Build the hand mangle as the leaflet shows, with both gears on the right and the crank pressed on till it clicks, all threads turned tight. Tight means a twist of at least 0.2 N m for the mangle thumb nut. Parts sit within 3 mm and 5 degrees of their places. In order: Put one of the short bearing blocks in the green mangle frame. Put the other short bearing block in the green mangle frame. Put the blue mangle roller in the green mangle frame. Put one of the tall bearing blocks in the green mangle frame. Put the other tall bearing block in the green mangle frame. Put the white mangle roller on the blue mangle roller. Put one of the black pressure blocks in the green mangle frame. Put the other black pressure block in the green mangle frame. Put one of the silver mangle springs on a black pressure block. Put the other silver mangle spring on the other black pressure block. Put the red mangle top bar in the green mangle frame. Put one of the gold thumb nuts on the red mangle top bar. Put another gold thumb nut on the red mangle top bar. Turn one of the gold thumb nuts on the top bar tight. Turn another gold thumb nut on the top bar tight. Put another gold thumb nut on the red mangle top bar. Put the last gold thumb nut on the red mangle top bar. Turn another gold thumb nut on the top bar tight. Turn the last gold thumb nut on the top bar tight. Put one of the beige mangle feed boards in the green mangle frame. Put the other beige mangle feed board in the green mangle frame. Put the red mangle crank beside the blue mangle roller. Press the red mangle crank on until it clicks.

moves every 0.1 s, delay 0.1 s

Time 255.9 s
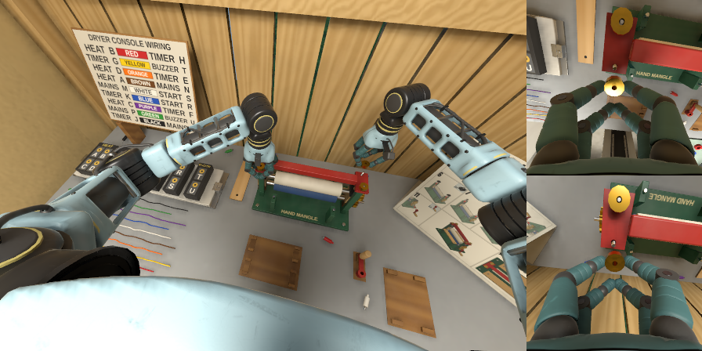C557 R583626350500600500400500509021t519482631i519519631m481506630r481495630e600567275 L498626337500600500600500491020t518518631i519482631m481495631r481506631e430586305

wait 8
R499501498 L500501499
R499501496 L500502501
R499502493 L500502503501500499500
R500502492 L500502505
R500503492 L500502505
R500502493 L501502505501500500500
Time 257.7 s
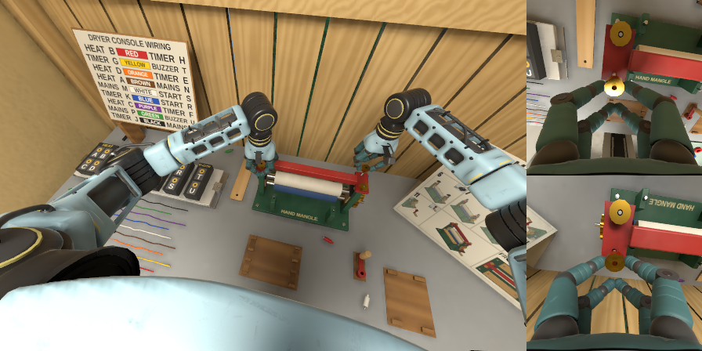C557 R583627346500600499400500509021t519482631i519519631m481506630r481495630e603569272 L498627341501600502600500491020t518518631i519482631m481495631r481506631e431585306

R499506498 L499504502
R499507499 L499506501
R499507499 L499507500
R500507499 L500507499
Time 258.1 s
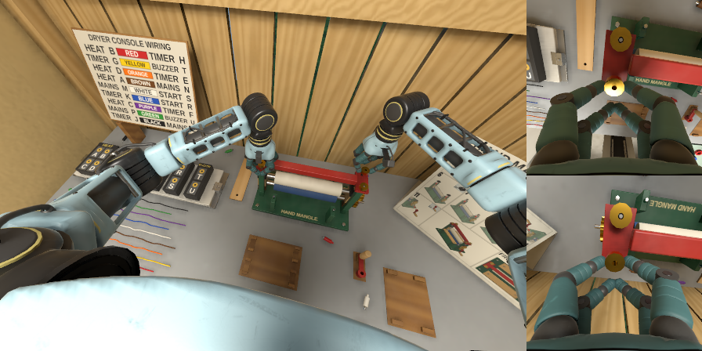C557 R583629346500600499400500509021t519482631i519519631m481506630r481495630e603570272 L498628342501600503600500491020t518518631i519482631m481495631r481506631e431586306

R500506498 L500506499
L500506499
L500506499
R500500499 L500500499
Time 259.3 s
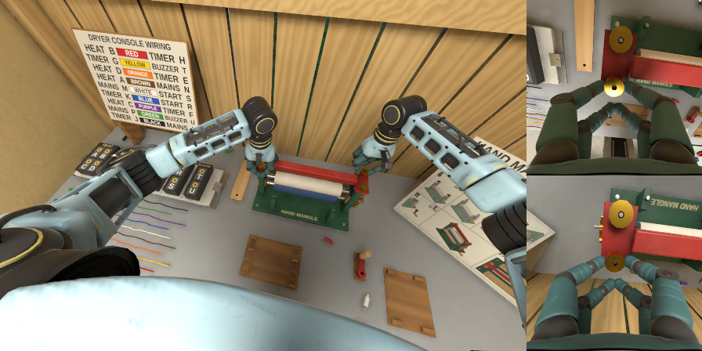C557 R584631346500600499403500522021t518482631i519519631m481506630r481495630e603571272 L498630342501600502597500478020t518518631i519482631m481495631r481506631e430585306

R508500492501569500500 L490501505499570501500
R506499491500571500500 L492500507500570501500
R505500489500571500500e506504492 L494500508500571500500e495484508
R502500488500571500500 L496500509500571500500e498484508
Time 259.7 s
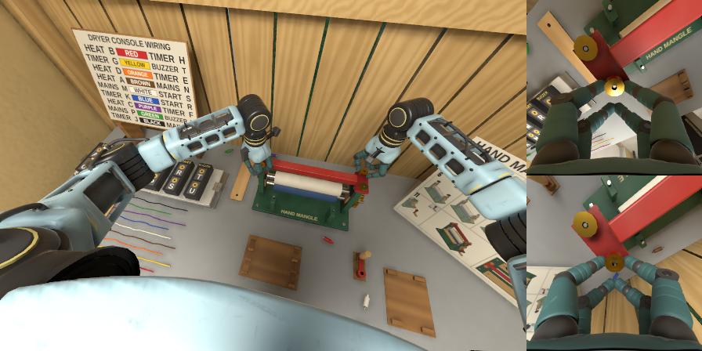C557 R586631343500600500450500587021t518482631i519519631m481506630r481495630e605573269 L495631344500600500550500413020t518518631i519482631m481495631r481506631e427581308

R500500488500571500500t500506498i500490497m500491496r500509496 L498500510500571500500t500494498i500509497m500511495r500489495e500485508
R498500488500571500500t500502500i500496499m500497499r500503499 L501500510501571500500t500498499i500503499m500504498r500496498e503488507
R496500489500567500500t500499500i500501500m500501500r500499500 L503500509501567500500t500501500i500499500m500499500r500501500e505490506
R497500492500548500500t500497500i500503500m500503500r500497500 L503500506500548500500t500504500i500497500m500497500r500503500e505493504
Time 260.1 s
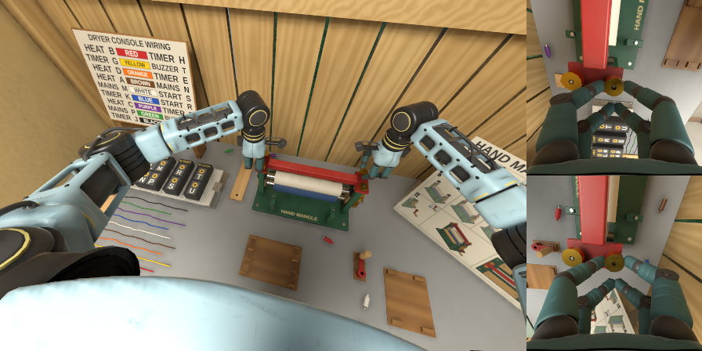C557 R587631340500600500532500595022t518482631i519520631m481507631r481495631e607575266 L494631348500600500468500405022t518518631i519481631m481495631r481507631e428576310

R498500495500526500500t500495500i500505500m500505500r500495500 L501500502500526500500t500505500i500496500m500495500r500505500
R500501497500510500500t500493500i500508500m500513500r500485500 L500501500500510500500t500508500i500493500m500484499r500515499
R500501499500499500500t500497500i500504500 L499501499500499500500t500503500
R501501502500477500500t500501500i500499500m500510500r500489500 L498501496500477500500t500499500i500499500
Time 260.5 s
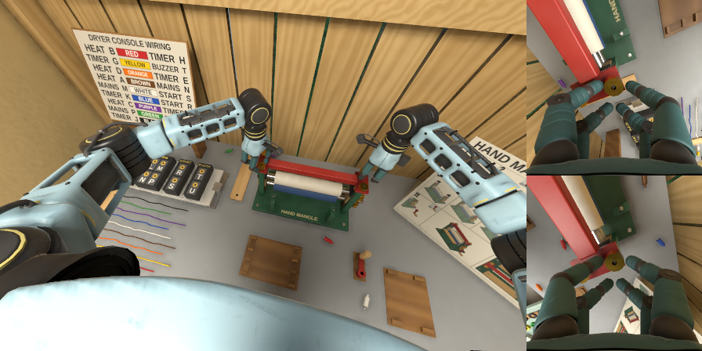C557 R586631338500600500561500579033t518476631i519525631m481515631r481486631e607576265 L495631349500600500439500421033t518525631i519475631m481486631r481515631e428575311

R503500506500454500500i500496500 L497500492500453500500i500503500m500495500r500504500
R503500509500437500500 L497500489500436500500i500504500
R501500510500430500500 L498501488500430500500e496510494
R498500510500428500500r500499500 L500501488500429500500
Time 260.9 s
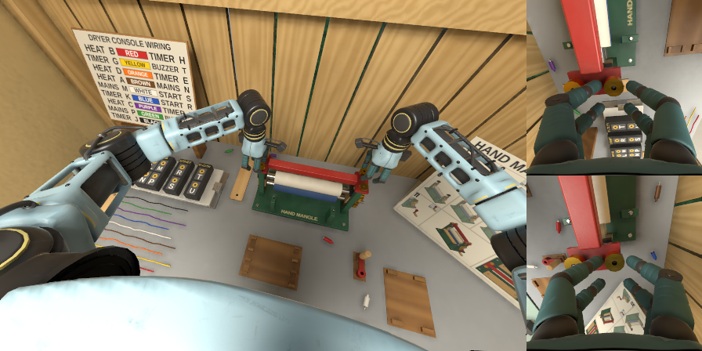C557 R587631341500600500513500599029t518478631i519523631m481522631r481478631e606574267 L494631347500600500488500401030t518523631i519477631m481478631r481522631e427578309

R496500510500428500500 L502501488500429500500
R495500509500429500500 L505501489500429500500
R492500508500429500500t500505500i500495500m500495500r500505500 L507501490500428500500t500496500i500505500m500505500r500495500
R491501506500428500500e495492509 L509500493500428500500e509513494
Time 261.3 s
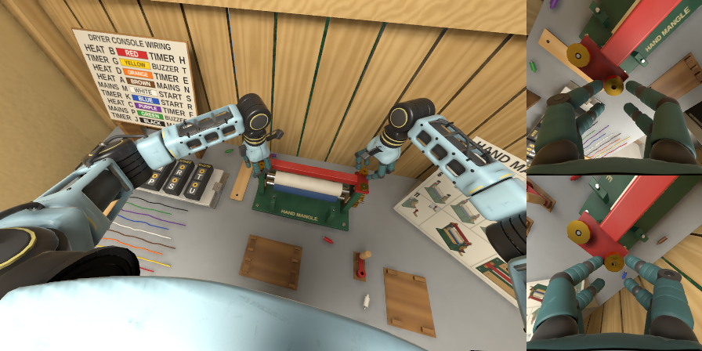C557 R586631344500600500433500574028t518478631i519522631m481522631r481478631e604572271 L495631343500600500567500426029t518523631i519478631m481478631r481522631e429583307

R490501504500432500500t500501500i500499500m500499500r500501500 L509500494500432499500t500496500m500504500r500496500e511511496
R492501502500453500500t500503498i500495498m500495498r500505498 L506500496500453500500t500499500i500503499m500504499r500496499
R497500500501481500500t500507497i500490496m500491496r500509496 L502501498500481500500t500496498i500508497m500507497r500493497
R503500498501518500500t500509497i500488496m500489496r500511496 L497501500501518500500t500493497i500512495m500511495r500489495
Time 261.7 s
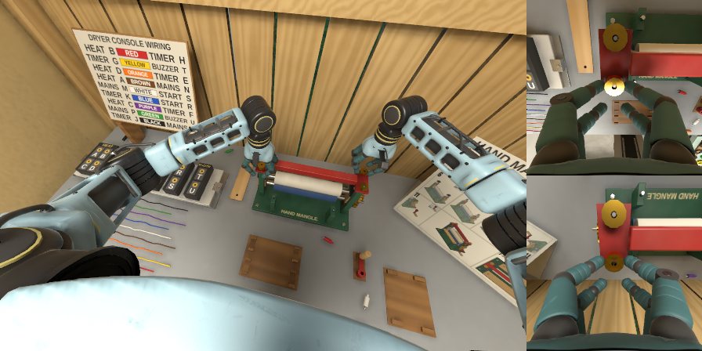C557 R583631346500600500401500513023t518480631i519519631m481517630r481483630e603570272 L498631342500600500599500487023t518520631i519481631m481483631r481517631e431586306

R507500496500546500500t500509497i500488496m500491497r500509497 L493501502501546500500t500495499i500507498m500505498r500495498
R508500494500563500500 L491500504501563500500t500499500i500503499m500498501r500502501
R508500492500569500500 L491500506500569500500t500498499i500505498m500497501r500503501
R507500491500570500500 L493500507500570500500t500497499i500507498m500499501r500501501
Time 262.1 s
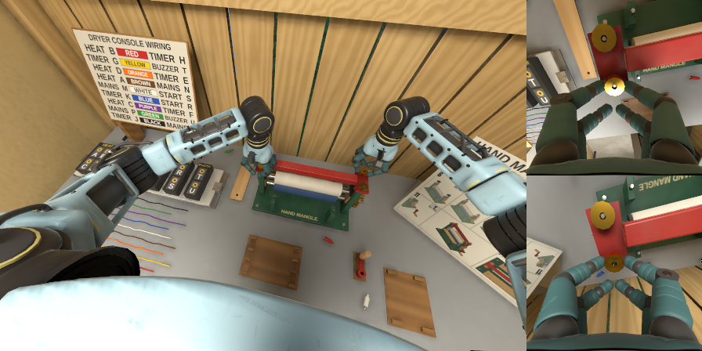C557 R585631345500600500420500560021t518482630i519519630m481508627r481492627e604572270 L496631343500600501580500440022t518519631i519481631m481488629r481512629e428583307

R505500489500570500500e506504491 L494500508500570500500t500495498i500508497m500502499r500498499e495484508
R503500488500570500500 L496500509500570500500i500509497m500504498r500496498
R501500488500570500500 L498500509500570500500t500495498i500511496m500505498r500495498
R498500488500570500500 L501500509501571500500t500494498
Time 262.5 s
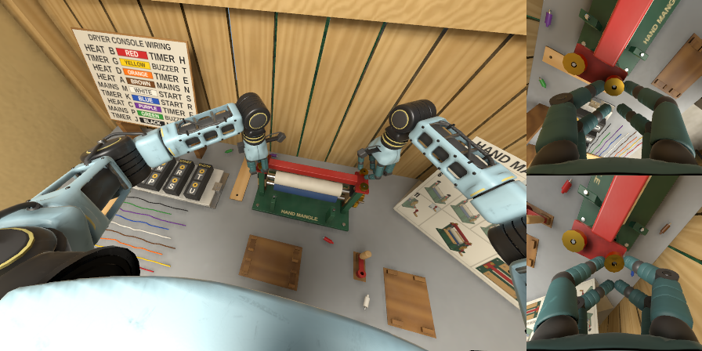C557 R587631342500600500491500600021t518482630i519519630m481507627r481492627e606574267 L494631346500600500509500400021t518519630i519481630m481490628r481510628e427578309

R496500488500567500500t500506498i500491497 L503500508501567500500t500496499i500508498m500502500r500498500
R496500491500548500500t500502499i500497499 L503500505501548500500t500499500i500503499m500499500r500501500
R498500495500523500500t500499500i500501500m500501500r500499500 L501500502500523500500t500502500i500499500m500496501r500504501
R501500501500486500500t500497500i500503500m500503500r500497500 L498500496500486500500t500503500i500498500m500495501r500505501
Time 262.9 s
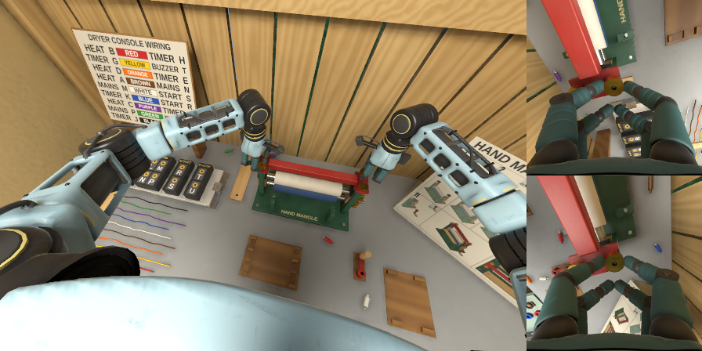C557 R586631338500600500558500582022t518481630i519520631m481507627r481492627e607577264 L495631349500600500442501418022t518519630i519481631m481492627r481508627e428575310

R503500505500456500500 L497500492500456500500t500502500e496505497
R503500509500437500500e498489509 L497501489500437500500t500501500e496508495
R501500510500430500500i500499500m500507502r500493502e497488510 L498501489500430500500t500499500m500499500r500501500e497509495
R499500511500429500500i500500501m500509503r500491503 L500501488499429500500
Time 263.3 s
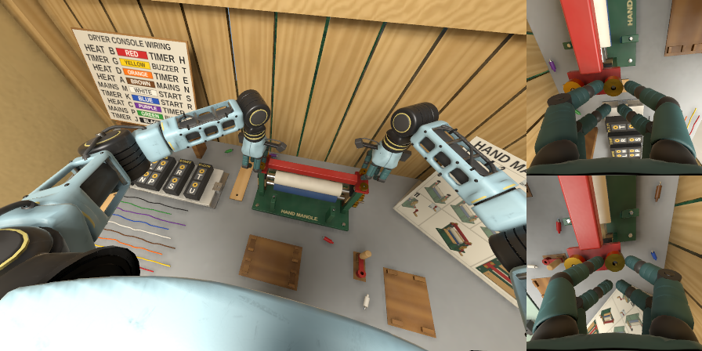C557 R587631341500600500512500599027t518479630i519522631m481510627r481490627e606574267 L494630347500600501487501401026t518521630i519478631m481488628r481512628e427578309

R497500510500428500500m500510503r500491503 L502501488500428500500
R494500509500428500500r500493502 L505501489500428499500i500501500
R492501508500428500500t500504501i500496500m500500502r500499502 L507501491500428500500t500498501i500504500m500495503r500505503
R490500506500428500500 L508500492500428500500t500499500i500504499m500499501r500501501e510513495
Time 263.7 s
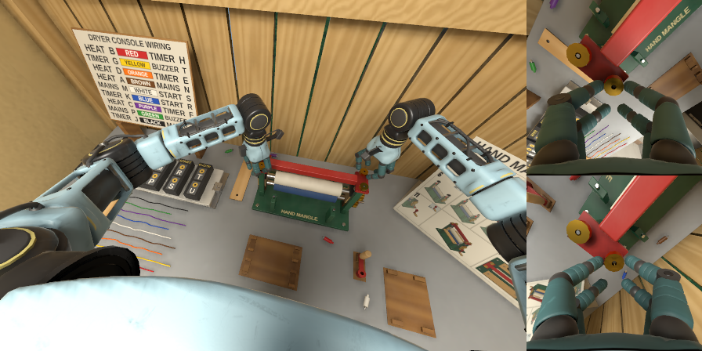C557 R586631344500600500433500574027t518479630i519522631m481520630r481481630e604572271 L495631343500600500567500426025t518520630i519479631m481487628r481513628e428583307

R490500504500433500500t500499500i500498499m500501500r500499500 L509500494500433500500t500496499i500508498m500504500r500496500e511511496
R492500502500454500500t500502499i500494498m500497499r500504499 L507501496500454500500t500493498i500511496m500510497r500490497
R497500500500481500500t500505497i500490496m500492497r500508497 L503501498500481500500
R503501498500517500500t500508497i500487496m500489496r500511496 L497501500500517500500t500492497i500512496m500507497r500493497
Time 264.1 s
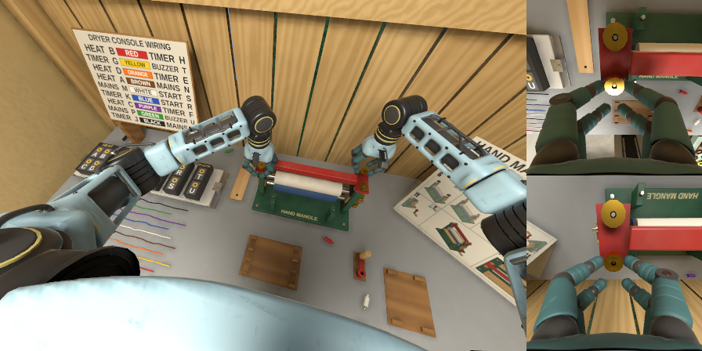C557 R583631346500600500401500513023t518479631i519519631m481518630r481482630e602571272 L498631342500600500599500487021t518519630i519481630m481491628r481509628e431586306

R507500496501545500500 L492500502500545500500t500492498m500505499r500495499
R509500494501563500500t500508498i500487496m500494498r500507498e506502494 L490500504501563500500m500503499r500497499
R509500492500569500500r500503499 L491500506501569500500
R507500490500570500500 L493500507500570500500t500493498i500511497m500502499r500498499
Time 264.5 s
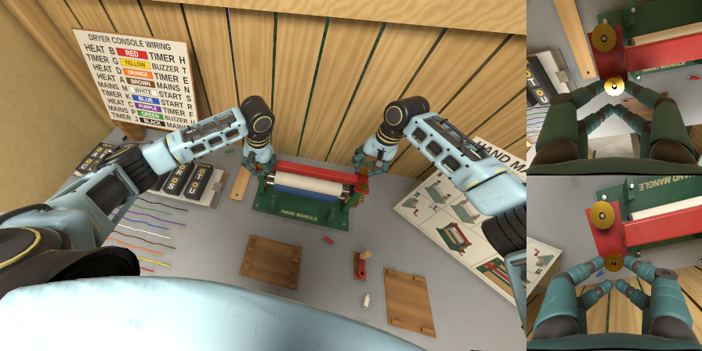C557 R585631345500600500420500560021t518481630i519518631m481508627r481492627e604571270 L496631343500600500580500440021t518518630i519482630m481493628r481507628e428582307

R505500489500570500500 L494500509500570500500t500494499i500509498m500501500r500499500
R503500488500570500500 L496501509500570500500t500496499i500508498m500499501r500501501e498485507
R501501487500570500500 L499501510500571500500t500497499i500506498m500497501r500503501e500484508
R498500487500571500500 L502500509501571500500t500498499i500505499m500496501r500504501
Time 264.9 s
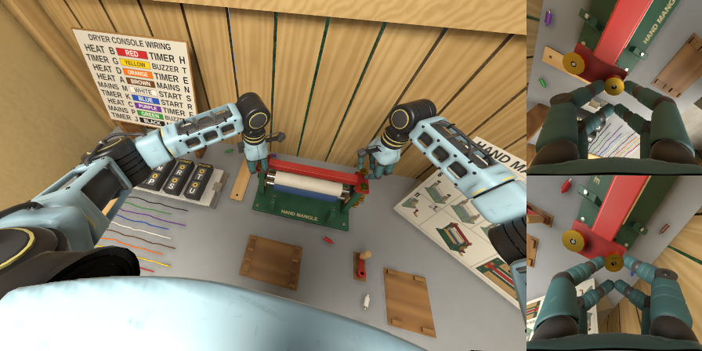C557 R587631342500600500491500600020t518481630i519518631m481507627r481492627e606574267 L494631346500600500509500400021t518518631i519481631m481492628r481507628e427578309

R496500488500567500500t500505499i500490497 L503500509501567500500i500503499m500497501r500503501
R497500492500548501500t500502500i500496499 L503500505500548500500t500499500i500501500m500501500r500499500
R498501495500523501500t500499500i500501500m500501500r500499500 L502501501500523500500t500501501i500499500m500501500r500499500
R501501501500486500500t500497500i500503500m500503501r500497501e500495503 L499501496500486500500t500503500i500497500m500499499r500501499
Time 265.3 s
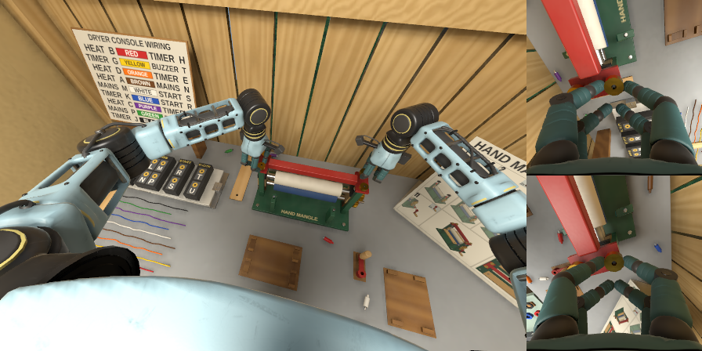C557 R586631339500600500558500581022t518481631i519519631m481507627r481492627e607577264 L495631349500600500442500419023t518519631i519480631m481490629r481510629e428575311

R503501505500456500500m500504500r500497500 L497501492500456500500t500504500i500497500m500497500r500503500
R503500509500436500500m500503500r500497500 L496501489500436500500t500503500
R501500510500430500500t500501500 L498501488500430500500t500501500i500499500m500493501r500507501
R498500511500429500500t500501500m500506502r500494502 L500501488500429500500i500501500m500492502r500509502
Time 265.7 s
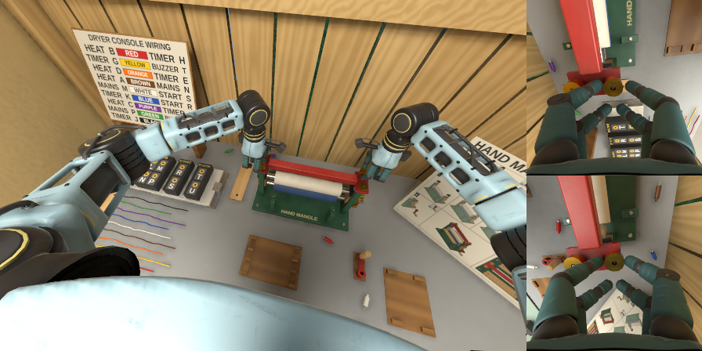C557 R587631341500600500512500599027t518478631i519521631m481511627r481489627e606574267 L494631347500600500488500401029t518523631i519477631m481488629r481512629e427578309

R496500510500428500500t501500500i500501500m500508503r500492503 L503500489500428500500m500492502r500509502e501510495
R494500509501428500500m500509503r500491503 L505500489500428500500m500494501
R492500508501428500500t501503500i500496500m500503502r500497502 L507501490500428500500t500495500i500505500m500500501r500499501
R491500506501429500500t500503499i500494498m500498500r500502500e496492507 L508501492500429500500
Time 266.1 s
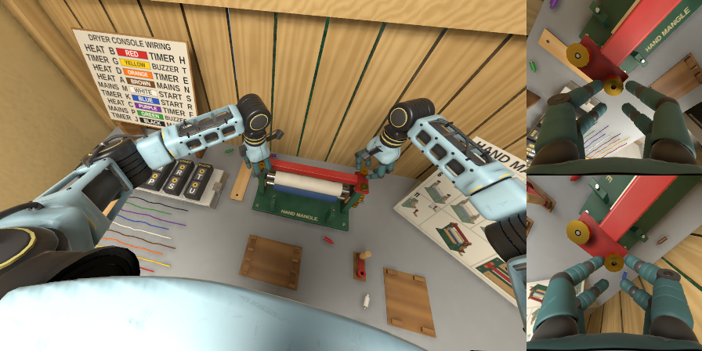C557 R586631344500600500433500574027t519479631i519522631m481518630r481482630e604572270 L495631343500600500567500426028t518522631i519478631m481480631r481520631e428582307

R491500504500433500500t500503500i500496500m500499501r500501501e495493508 L509501494500432499500t500499500i500502500m500502500r500498500
R492501502500452500500i500497499m500498500r500502500e497494505 L506500497500452500500t500498499i500507498m500506498r500494498
Rt500505498i500492497m500494498r500505498 L503500498500475500500t500494498i500511496m500511496r500490496
Rt500508497i500488496m500490496r500510496 Lt500492497i500513495m500512495r500489495
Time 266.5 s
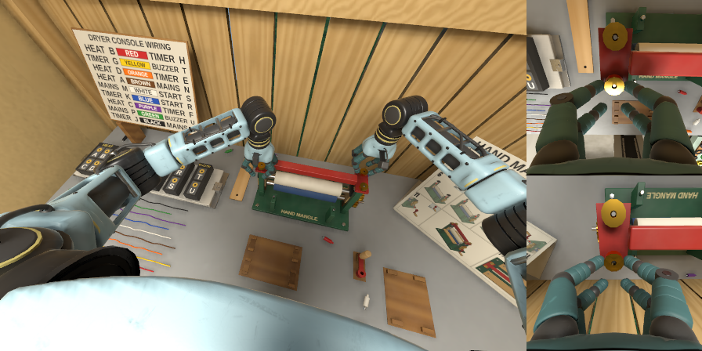C557 R583631346500600500401500512022t519480631i519519631m481517630r481483630e603570272 L498631342500600500599500488022t518520631i519481631m481484630r481516630e431586306

L500501499t500491497i500513496m500510497r500490497
Rt500508498i500488497m500493498r500507498 Lt500491497
Ri500488496
R500500499 Li500512496m500502500r500498500
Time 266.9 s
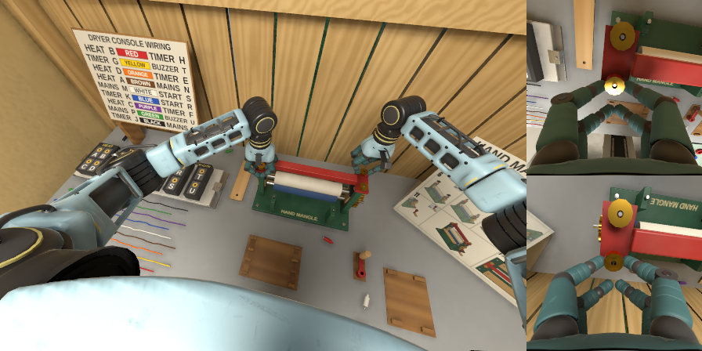C557 R583631346500600500400500509020t519481630i519518631m481507627r481493627e603570273 L498631342500600500600500491020t518519630i519482631m481493627r481507628e431586306

L499500500t501493498i500510497m500499500r500500499
R500499499i500489497m500500499r500501500 Lt501495499i500508498m500498501r500502501
Rt500507498i500490497m500501500r500499500 Li500507498m500497501r500503501
Rt500506498i500491497m500502500 Lt500496499i500506498m500497501r500503501
Ri500491497m500502501r500498501 Li500505498m500497501r500503501
Rr500498501 Lt500496499m500497501r500503501
Rr500499501 Li500506498m500499500r500501500
R501500499500512499500 L497501500500512500500t500494498i500508497m500502499r500498499
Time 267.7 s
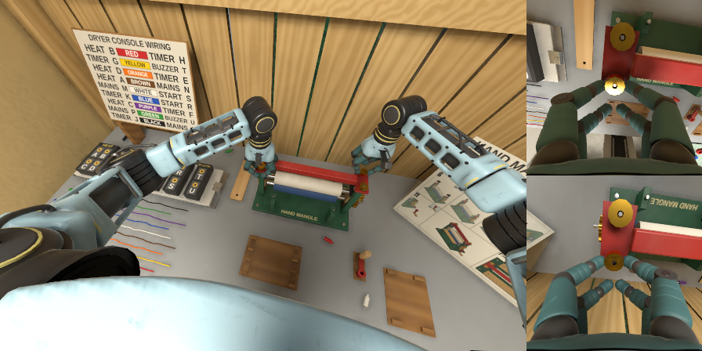C557 R583631346500600500400500510021t519481631i519518631m481509628r481491628e603570272 L498631342500600500600500491022t518519631i519482631m481489629r481511629e431586306

R505500498500534499500 L494501502500535500500t500493498i500509497m500503499r500497499
R508500496500555499500 L491501504500556500500t500492498i500510497m500504499r500496499
R509500493500566500500 L490501506500567500500i500511497
R508500491500570500500 L492501508500570500500t500493498i500510497e491484507
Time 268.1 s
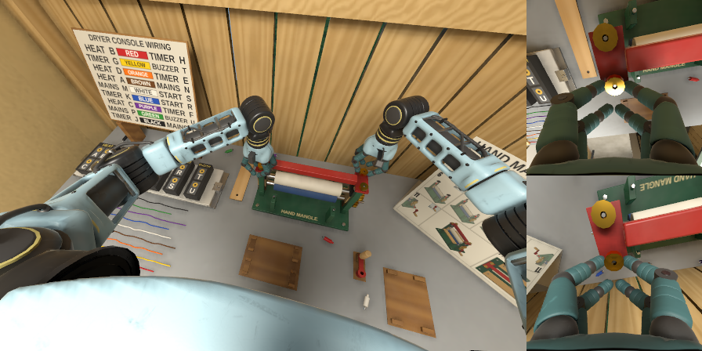C557 R585631345501600500419500558021t519481631i519518631m481509628r481491628e604571271 L496631343500600500581500442021t518519631i519482631m481492628r481508628e429583307

R506500490500571500500 L493501509500571500500t500494498i500508497m500499500r500501500
R504500489500571500500e506505492 L496500510500572500500t500496499i500506498m500497501r500503501
R502500488500571500500e507505490 L498500511500572500500i500504499m500495502r500505502
R499500488501571500500e506506490 L500501511500572500500t500497499
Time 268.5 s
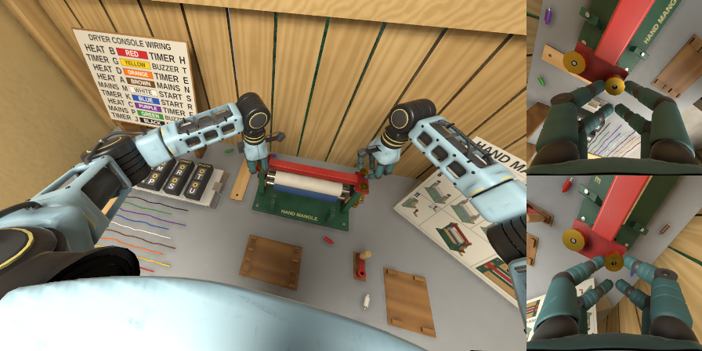C557 R587631342501600500490500600021t519481631i519518631m481509628r481491628e606574268 L494631346500600500510500400022t518519631i519482631m481490629r481510629e427578309

R497500488501571500500e504508491 L503501510500571500500m500497501
R496500490500559500500t500503499i500496499 L503501507500559499500t500498500i500502500m500500499r500500499
R497500493500537500500t499500500i500501500 L502501504500537499500t500500501i500501500m500502499r500498499
R499500499500504500500t500498500i500502500m500502500r500498500 L499501500500504500500t500502500i500498500m500500499r500500499
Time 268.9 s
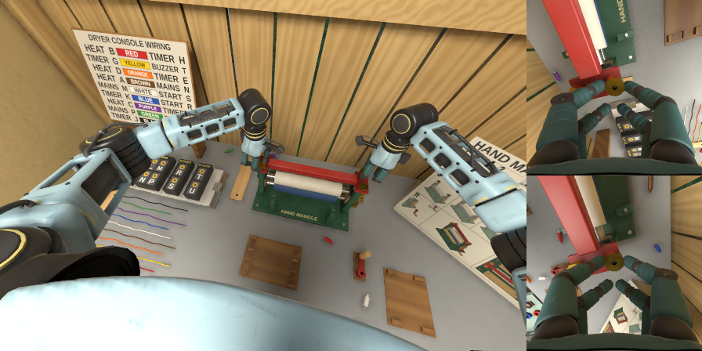C557 R586631339501600500558500582022t519481631i519519631m481509628r481491628e607576265 L495631349500600500442500418023t518520631i519481631m481489629r481511629e428575311

R502500504500470500500t500497500i500503500m500504500r500496500 L497501495500470500500t500504500i500496500m500497500r500503500
R503501508500445500500 L496501490500445500500
R502501509500432500500t500498500 L497500488500432500500t500501500i500498500m500495501r500505501
R500501510500429500500 L499500488500429500500m500493501r500507501e497510494
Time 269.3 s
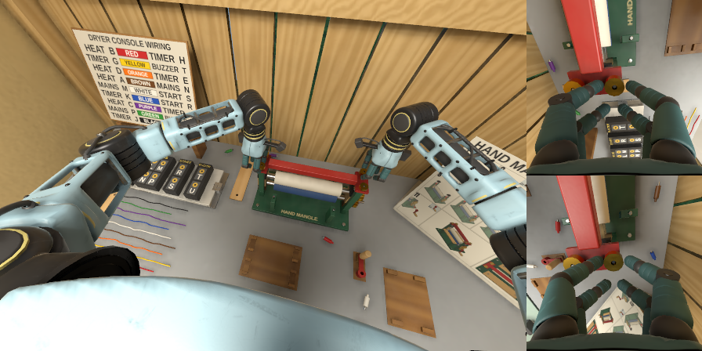C557 R587631341501600500512500599027t519478631i519522631m481513628r481487628e606575267 L494631347500600500488500401029t518523631i519477631m481486629r481514629e427578309

R498500510499428500500t500501500m500506502r500494502 L502500488500428500500m500493502r500507502e500510495
R496500510499428500500t500501500m500507502r500493502 L504501489500428500500e503511495
R493500509500428500500m500507502r500493502 L506501490500428500500m500496501r500504501e506513495
R491500507500428500500i500499499m500503501r500498501 L508501491500429500500t500498499i500504499m500501500r500499500e509514494
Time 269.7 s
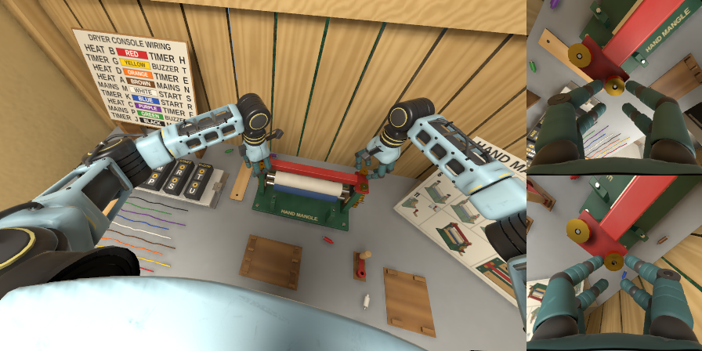C557 R586631345500600500432500574027t519479631i519522631m481518630r481481630e604572270 L495631344500600500567500426029t518522631i519477631m481479631r481521631e428581307

R490500505500429500500t500503499i500494498m500496499r500505499 L509501493500429500500t500494498i500509497m500507498r500493498e511514494
R491500502500442500500t500504501i500496500m500498501r500502501 L509500495500442500500t500499500i500503500m500501500r500499500e511511496
R494500501500466500500t500502500i500496500m500498500r500502500 L504501497500465500500t500496500i500505499m500505499r500495499
R500501499500500500500t500504499i500493498m500495499r500505498 L500501499500499500500t500494498i500509497m500508497r500492497
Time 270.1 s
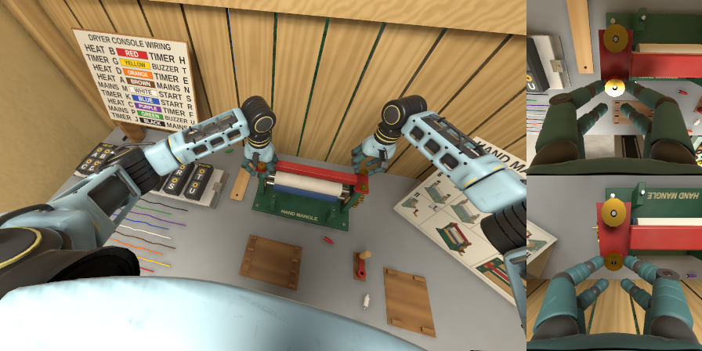C557 R583631346500600500401500512023t519480631i519519631m481517630r481483631e603570272 L498631342500600500599500487023t518520631i519481631m481482630r481518630e431585306

R505501497500533500500t500507497i500488496m500491497r500510496 L494501500500533500500t500492498i500512496m500510497r500490497
R508501495501556500500m500491497e505502494 L491501502500556500500t500491497i500513496m500510497r500490497
R509500493501567500500t500508498i500487496m500492498r500508498 L490500504500567500500m500506498r500494498
R508500491501569500500t500508498 L491500506500570500500i500512496m500503499r500497499
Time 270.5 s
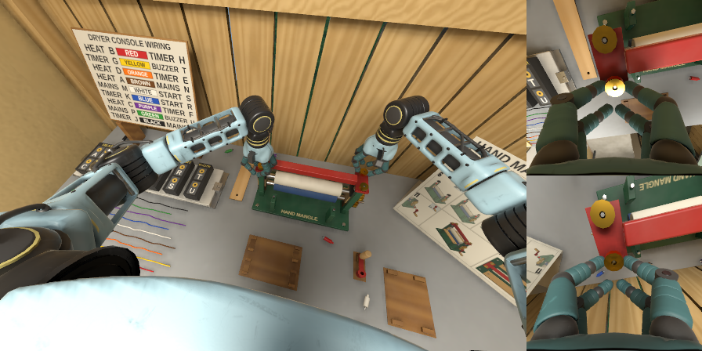C557 R585631345500600500420500560020t519481630i519518630m481509628r481492627e604571271 L496631343500600500580500440020t518519630i519482630m481493627r481507627e429583307

R506500490500570500500 L493500508501570500500
R504500488500570500500i500488496m500499499 L495500509501570500500
R501500488500570500500t500506498i500490497m500501500r500499500 L497500510500570500500e499485507
R499500488500570500500t500505499i500492498m500503501r500497501 L499500510500570500500e502485508
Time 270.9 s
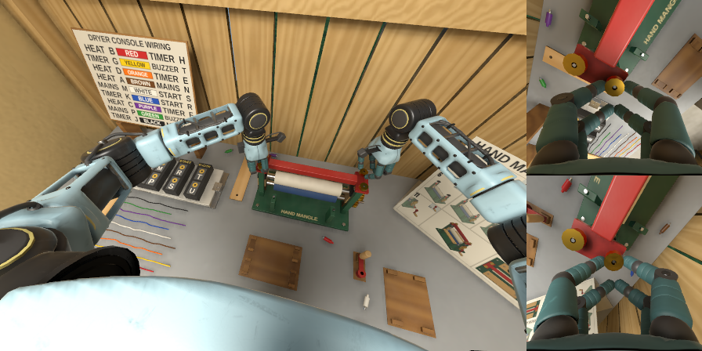C557 R587631342500600500490500600020t518481631i519518631m481508628r481493627e606574267 L494631346500600500509500400020t518519630i519482631m481493627r481507627e427579309

R497500488500571500500t500504499i500493498m500504501r500495501e504506492 L501500510500570500500
R496500490500559500500t500502499i500497499m500501500r500498500 L502500507500559500500t500496499i500506498m500501500r500499500
R496501493500537500500t500501500i500499500m500498500r500502500 L502500504500538500500t500501500i500501500m500501500r500501500
R499501498500504500500t500498500i500502500m500500499r500501500 L499501499500504500500t500502500i500498500m500498500r500502500
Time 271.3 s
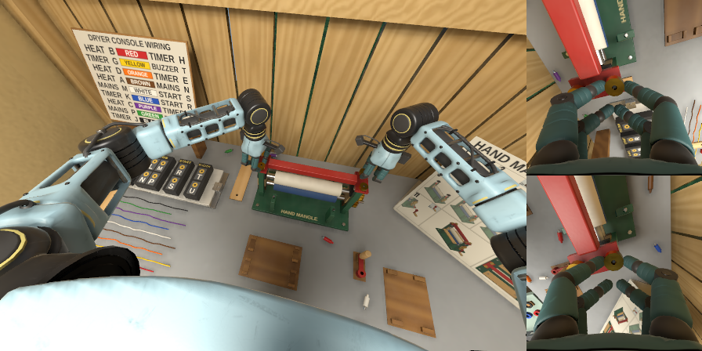C557 R586631339500600500558500582022t518481631i519519631m481510628r481491628e607576265 L495631349500600500442500419022t518519630i519481631m481493627r481507627e428575311

R501501504500470500500t500496500i500504500m500502500r500499500 L497501495500469500500t500503500i500497500m500496500r500503500
R503500508500445500500m500503500 L496501491500444500500r500503500
R502500510500432500500t500499500i500502500m500504501r500496500 L497500489500433500500t500501500
R500500510500429500500m500508502r500491502 L499500488500429500500m500494501r500506501e496510494
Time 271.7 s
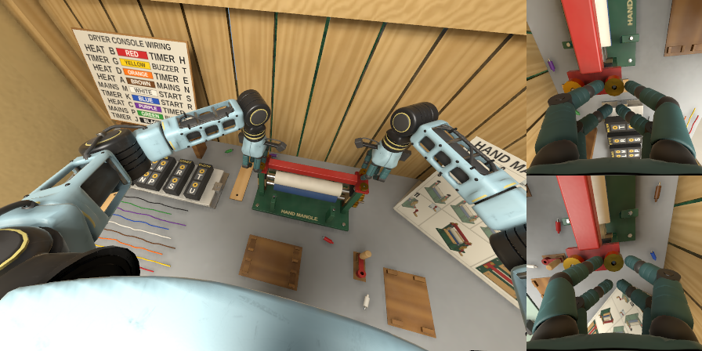C557 R587631341500600500512500599029t518477631i519522631m481512628r481490628e606575267 L494631347500600500488500401027t518522630i519478631m481489627r481510627e428577310

R497500510500428500500m500508502r500490502 L501501488500429500500m500492502r500508502
R496500510500428500500m500508502r500491502 L504501489500428500500m500491503r500509503
R493500509500428500500e493491512 L506501489500429500500
R491501507500428500500t500501500i500498500m500500501r500500501e494491510 L508501491500428500500t500496500i500504500m500499502r500501502
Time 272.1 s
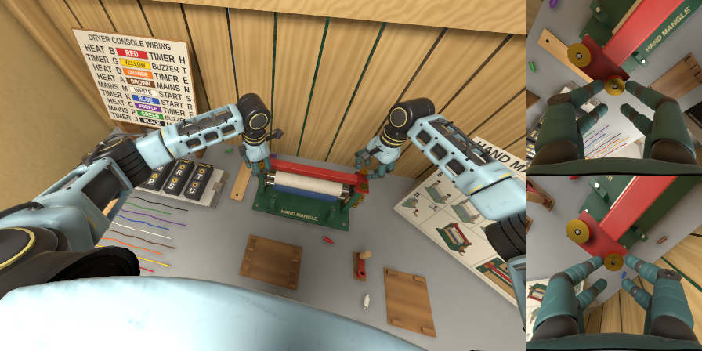C557 R586631345500600500432500574028t518478631i519522631m481520630r481480630e604572270 L495631344500600500567500426027t518522630i519478631m481481630r481519630e428582307

R490500505500429500500t500504499i500493498m500494499r500506499e495492508 L509501493500428500500
R491500503500442500500t500501500i500498500m500499500r500501500 L509500495500442500500t500499501i500501500m500500501r500501501
R495500501500466500500t500504499i500494499m500495499r500505499 L505501497500466500500t500499500i500504499m500503499r500497499
R500501499500500500500t500507498i500490497m500492497r500508497 L499501499500500500500t500495498i500509497m500508497r500492497
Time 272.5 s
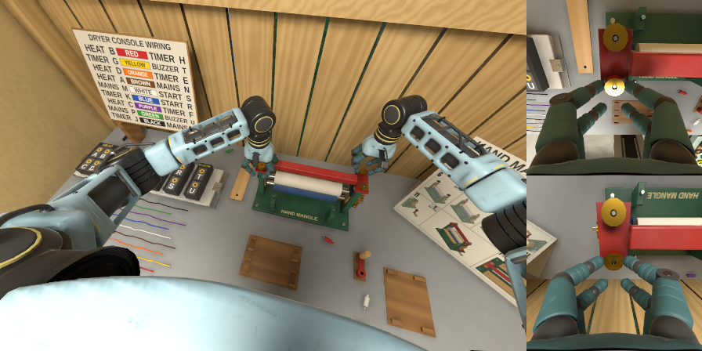C557 R583631346500600500401500512024t518480631i519520631m481517630r481483630e602570273 L498631342500600500599500487024t518520631i519480631m481481631r481519631e431586306

R505501497500533500500t500508498i500488496m500490497r500510497 L494501501500533500500t500493497i500512496m500511496r500489496
R508501494500556500500t500508498i500487496m500491497r500509497 L491500503501556500500
R509500492500567500500t500508498 L491500505501567500500t500491498i500512496m500507498r500493498e489484507
R507500491501569499500 L492500506501569500500t500491498
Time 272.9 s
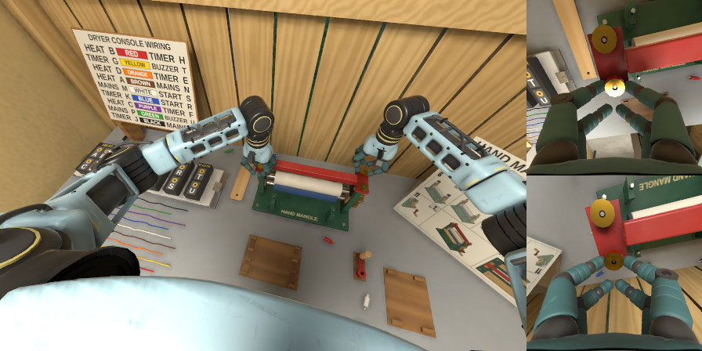C557 R585631345500600500420500560021t518482630i519518631m481508627r481492627e603571271 L496631343500600500580500440021t518519630i519482630m481492627r481508627e428583307

R505500489501570499500e507504491 L493500508500570500500
R503500488500570500500e507504491 L495500509500570500500
R501501487500570501500 L497500510500570500500
R499501488500570501500i500488496m500499500r500500501 L499500510501570500500t500494498i500510497m500499501r500501501
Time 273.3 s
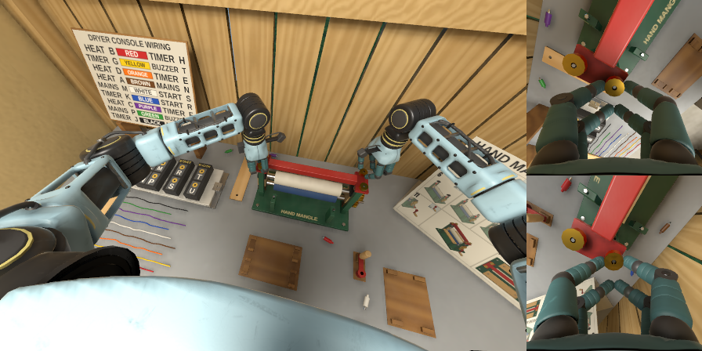C557 R587631342500600500491500600020t518482630i519518631m481507627r481493627e606573268 L494631346500600500509500400021t518519631i519481631m481493627r481507627e427578309

R496500488500570500500t501507498i500489496m500500501 L501500510501570500500i500509497m500498501r500502501
R495500490500559500500t500503499i500494498m500501500 L502500507500559500500t500497499i500505499m500499500r500501500
R496501494500537500500t499500500i500500501m500500499r500500499 L502500504500537500500t500499500i500501500m500501499r500499499
R498501499500504500500t500498500i500502500m500502499r500498499 L500500499500504500500t500502500i500498500m500499500r500501500
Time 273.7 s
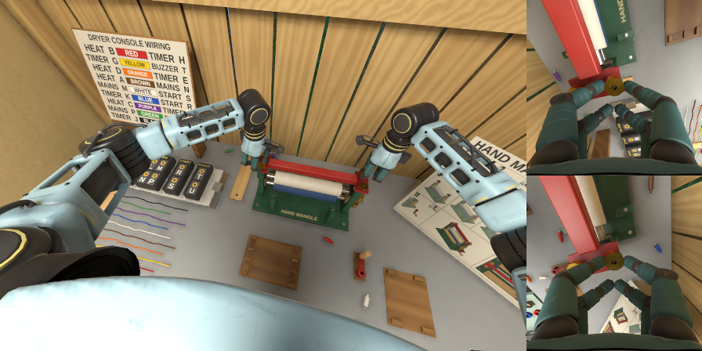C557 R586631339500600500558500582022t518481631i519519631m481508627r481492628e607576265 L495631349500600500442500419022t519519631i519480631m481492628r481508628e428575311

R501500504500470500500t500497500i500503500m500503500r500497500 L497501495500470500500t500504500i500497500m500497500r500503500e497502498
R502500508500445500500r500497500 L496501491500445500500e495506496
R502500510500432500500 L497501489500432500500t500501500e495508494
R500501510500429500500m500508502r500492502 L499500488500429500500i500500499m500493502r500508502e497511494
